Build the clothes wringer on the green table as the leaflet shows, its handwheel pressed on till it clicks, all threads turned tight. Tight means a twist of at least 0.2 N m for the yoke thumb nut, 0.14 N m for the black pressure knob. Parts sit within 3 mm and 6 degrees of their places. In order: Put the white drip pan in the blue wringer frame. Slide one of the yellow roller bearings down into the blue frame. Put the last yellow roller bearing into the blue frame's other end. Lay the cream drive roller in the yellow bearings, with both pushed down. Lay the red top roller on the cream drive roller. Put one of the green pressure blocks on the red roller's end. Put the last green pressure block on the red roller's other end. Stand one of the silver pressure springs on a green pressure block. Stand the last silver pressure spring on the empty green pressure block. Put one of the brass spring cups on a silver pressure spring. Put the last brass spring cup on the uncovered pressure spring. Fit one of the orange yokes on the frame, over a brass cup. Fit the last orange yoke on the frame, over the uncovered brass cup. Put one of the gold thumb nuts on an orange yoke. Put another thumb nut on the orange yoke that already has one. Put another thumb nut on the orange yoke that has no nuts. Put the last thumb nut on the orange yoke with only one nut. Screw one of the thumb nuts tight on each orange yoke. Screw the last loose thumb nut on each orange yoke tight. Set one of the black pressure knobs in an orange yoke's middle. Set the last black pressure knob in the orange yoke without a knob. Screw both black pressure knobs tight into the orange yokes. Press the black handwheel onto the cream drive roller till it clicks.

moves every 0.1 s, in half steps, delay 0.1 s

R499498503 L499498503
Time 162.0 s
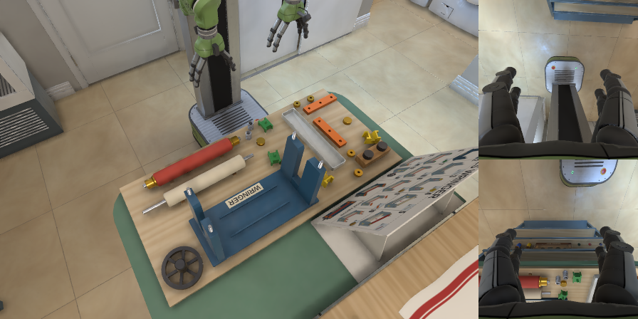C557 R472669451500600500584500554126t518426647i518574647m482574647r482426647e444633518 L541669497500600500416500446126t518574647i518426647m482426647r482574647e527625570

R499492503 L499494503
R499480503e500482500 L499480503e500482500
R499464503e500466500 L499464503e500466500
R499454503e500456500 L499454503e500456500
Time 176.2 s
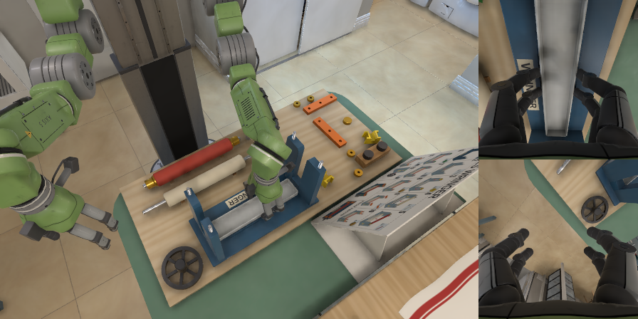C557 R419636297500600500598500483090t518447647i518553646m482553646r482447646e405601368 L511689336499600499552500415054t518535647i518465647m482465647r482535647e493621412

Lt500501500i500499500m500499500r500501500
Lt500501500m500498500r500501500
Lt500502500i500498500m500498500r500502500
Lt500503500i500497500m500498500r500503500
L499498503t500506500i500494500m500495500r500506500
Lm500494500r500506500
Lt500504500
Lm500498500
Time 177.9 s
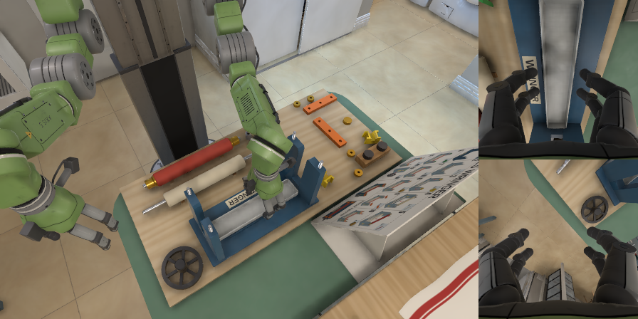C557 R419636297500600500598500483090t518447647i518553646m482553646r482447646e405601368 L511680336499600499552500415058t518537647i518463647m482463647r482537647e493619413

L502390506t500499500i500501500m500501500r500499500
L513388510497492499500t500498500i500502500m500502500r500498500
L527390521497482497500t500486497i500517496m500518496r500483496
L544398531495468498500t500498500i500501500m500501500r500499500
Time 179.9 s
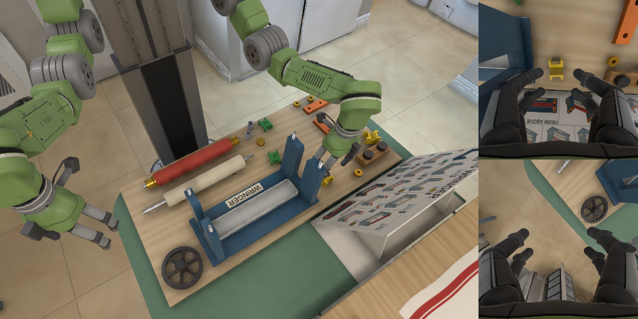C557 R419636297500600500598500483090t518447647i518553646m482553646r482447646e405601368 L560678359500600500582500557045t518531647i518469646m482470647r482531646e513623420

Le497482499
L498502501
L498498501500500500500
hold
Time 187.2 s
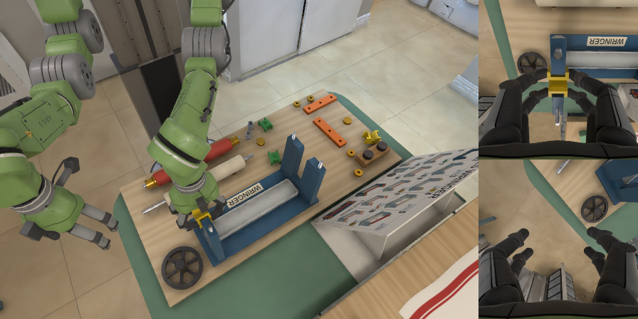C557 R419636297500600500598500482090t518447647i518553646m482553646r482447646e405601368 L474652313499600500586501551025t519520646i518479645m482479646r482520645e478602390

L501504506t500480492i500530487m500530486r500472488
L501498506t500493498i500511497m500511497r500490497
L501496506t500501500i500500501m500500501r500500501
Lt500501500i500499500m500499500r500501500
Lt500501500i500499500m500499500r500501500
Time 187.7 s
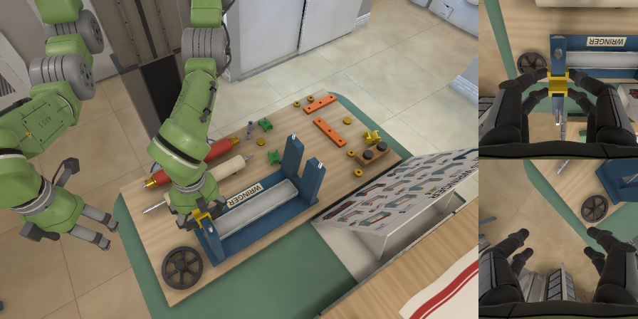C557 R419636297500600500598500482090t518447647i518553646m482553646r482447646e405601368 L474652313499600500586501551029t519522646i518477646m482478647r482522646e478602390

Lt500502499i500498499m500498499r500501499
Lt500506500i500495500m500495500r500505500
Lt500507500i500493500m500493500r500507500
L502498504
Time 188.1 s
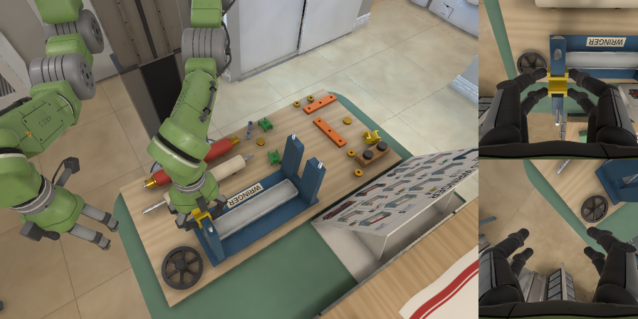C557 R419636297500600500598500482090t518447647i518553646m482553646r482447646e405601368 L474652313499600500586501551036t519525646i518474646m482474646r482525646e478602390

Li500498500m500497500
R509502507 L502492504t500499500i500502500m500501500r500499500
R525506513502500495500 L502482504
R551514522505500491500e511498504 L514468512499496498500e500494496
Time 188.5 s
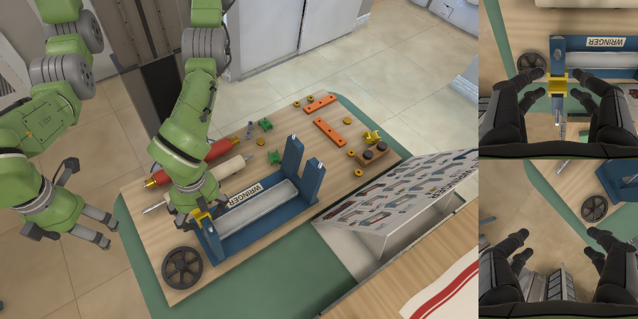C557 R421636298500600500598500482090t518447647i518553646m482553646r482447646e406602369 L474651313499600500586501551042t519529646i518471646m482471646r482529646e478601390

R574520531508500488500e517498508 L533454525500492496500e504500500
R592524537508500483500 L557450541501488493500
R600528540510500483500 L579456551502482490500
R602528539510500483500 L591468559503478488500
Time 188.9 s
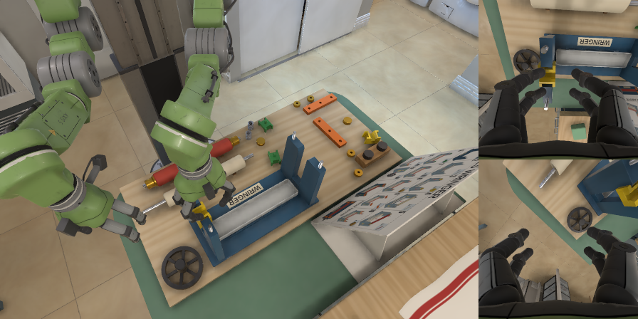C557 R437641304510599506598491481090t518447647i518553646m482553646r482447646e410604370 L482642319503600500583497556039t519528646i518472646m482472646r482528646e481604393

R598528536510500483500 L593476560503478486500
R583524532509500485500 L592482563502478484500
R560516524506500489500 L593488564502478484500
R535508515503500492500 L594492566502478484500
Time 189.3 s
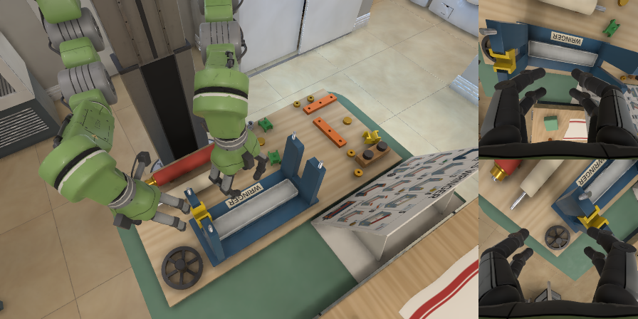C557 R457647310520597513597483481090t518447647i518553646m482553646r482447646e415611370 L502638330513599502572490569039t519528646i518472646m482472646r482528646e487603403

R515502509 L594496566499478483500
L594500566499476483500
L594506566499476483500
L593510564497478482500
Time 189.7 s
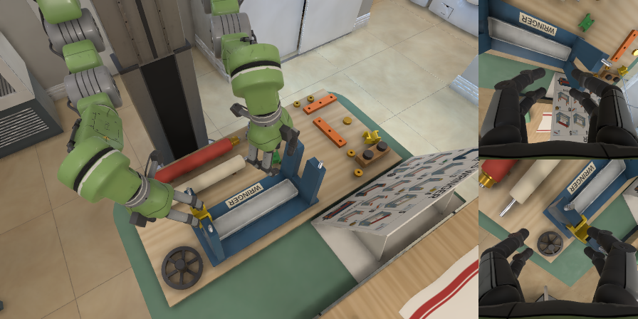C557 R460648312523596514596480480090t518447647i518553646m482553646r482447646e415612370 L522637343523597503558483580039t519528646i518472646m482472646r482528646e493607412

L593514564495478483500
L591516565495478483500
L589520566495478483500
L587524565492478482500
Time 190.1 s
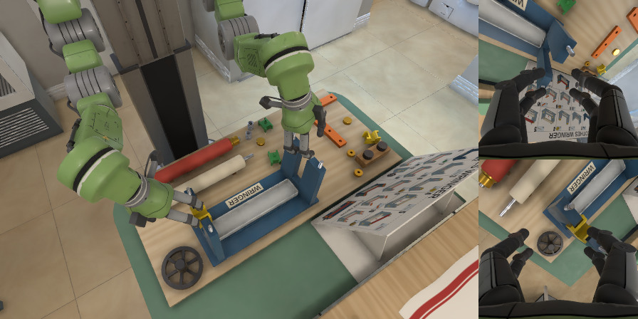C557 R460648312523596514596480480090t518447647i518553646m482553646r482447646e415612370 L542640357534594504542481589039t519528646i518472646m482472646r482528646e497616421

L586528563492480482500
L585532561492480482500
L583536562490480482500
L583540562488482483500
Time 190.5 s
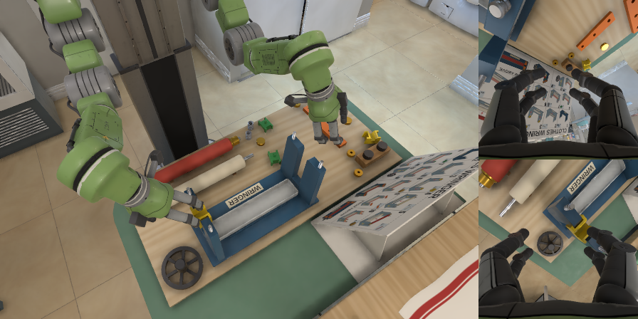C557 R460648312523596514596480480090t518447647i518553646m482553646r482447646e415612370 L561647369545589504526482595039t519528646i518472646m482472646r482528646e500627429

L581544561488482483500
L580548559488482483500
L577552556488484483500
L576556554488484483500
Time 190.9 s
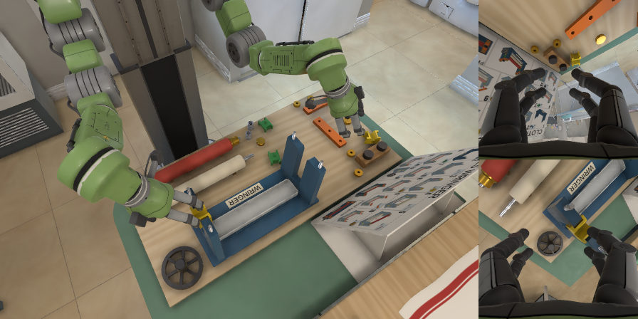C557 R460648312523596514596480480090t518447647i518553646m482553646r482447646e415612370 L579656382554584503512489599039t519528646i518472646m482472646r482528646e501634438

L575560553488486483500
L572562552489488485500
L568564547488488488500
L560558537491490489500
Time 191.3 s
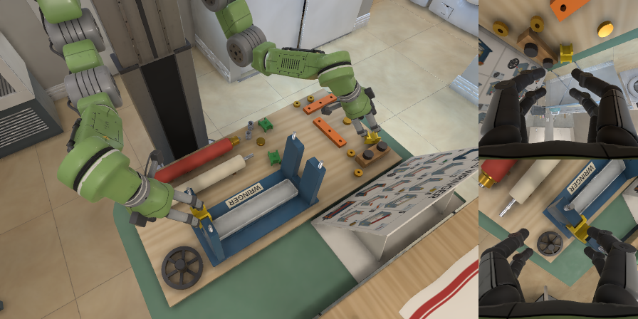C557 R460648312523596514596480480090t518447647i518553646m482553646r482447646e415612370 L595669393562578503500496600039t519528646i518472646m482472646r482528646e502637444

L542544527494494492500
L524526516496496495500
L508510508
hold
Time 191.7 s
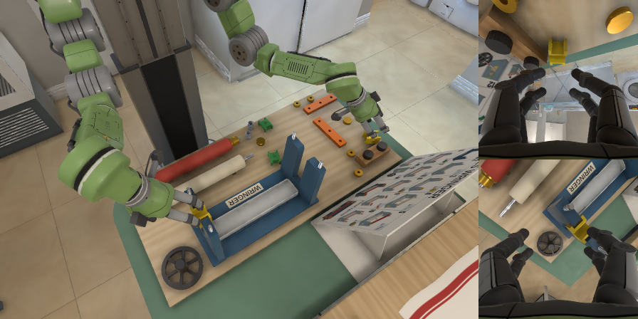C557 R460648312523596514596480480090t518447647i518553646m482553646r482447646e415612370 L603678398565576503495500600039t519528646i518472646m482472646r482528646e503638445

hold
hold
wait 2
R497498503 L497498499
L497498499
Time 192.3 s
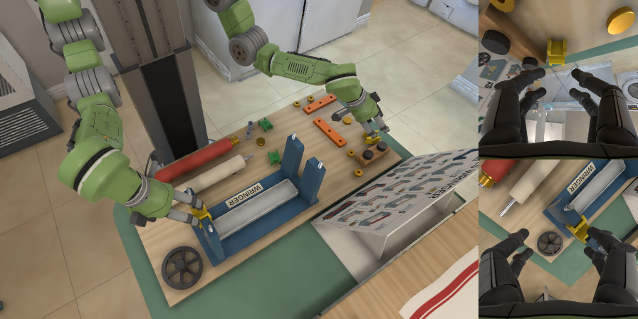C557 R460648312523596514596480480090t518447647i518553646m482553646r482447646e415612370 L603678398566575503496500600039t519528646i518472646m482472646r482528646e502638445

hold
hold
R498504501 L497512499
R498510501 L497526497502502499500
R498516501e498504501 L495538498
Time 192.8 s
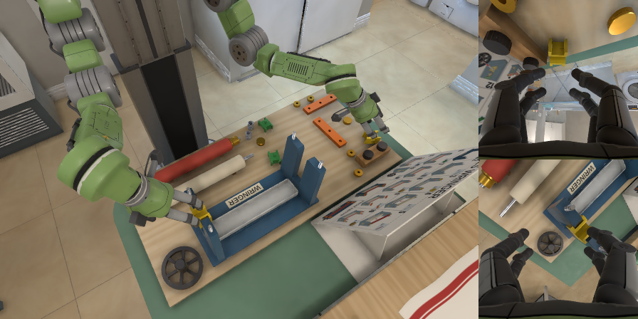C557 R460648312523596514596480480090t518447647i518553646m482553646r482447646e415613370 L603679397566575503496500600039t519528646i518472646m482472646r482528646e502638445

R498520501e497502503 L496542500
R498522501e499510503 L498534501e500502500
R496524502 L498522501t500498500i500502500m500503500r500498500
R498526501 Lt500496500i500504500m500505500r500496500
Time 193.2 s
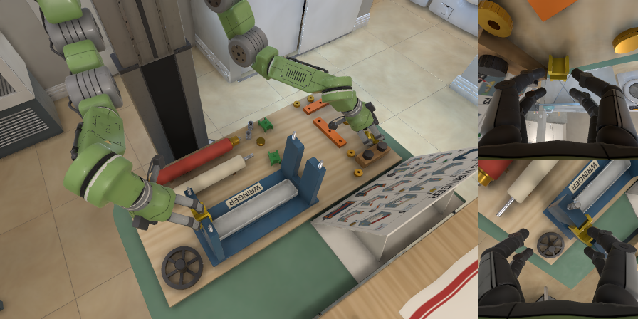C557 R460653311523596514596480480090t518447647i518553646m482553646r482447646e415614371 L603687397566575503496500600039t519528646i518472646m482472646r482528646e502639445

R498532501
R496542502 Lt500496500i500504500m500505500r500496500
R497552499499500503500 Lt500496500i500504500m500505500r500496500
R499556498i500498502 Lr500496500
